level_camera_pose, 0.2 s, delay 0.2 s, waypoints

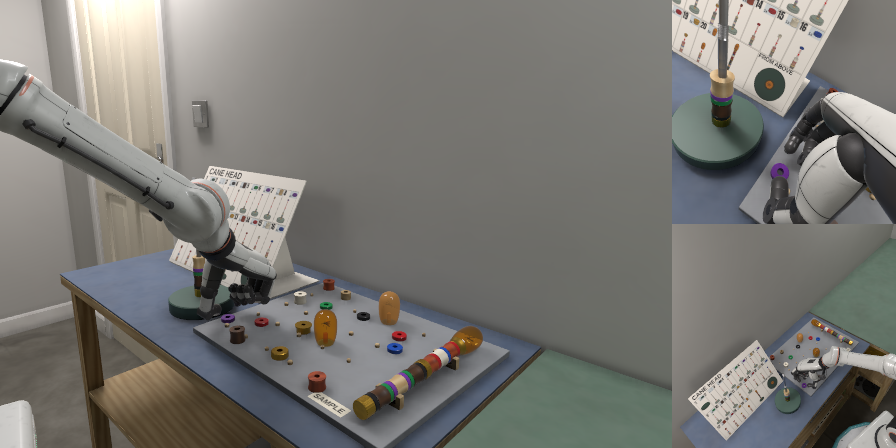R -218 397 880, -23 96 15, 56 1 83, 22, tips 24 36 154, 24 97 156, 9 62 106, -14 57 94, -30 56 84. Base. Camera 429, 0 24 97, 100 0 0
R446599470477596515556501583022t500500500i500500500m500500500r500500500l500500500 B500500500

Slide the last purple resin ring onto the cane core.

R446601470478597514556501583022m500500499r500500499l500500499 B501499500
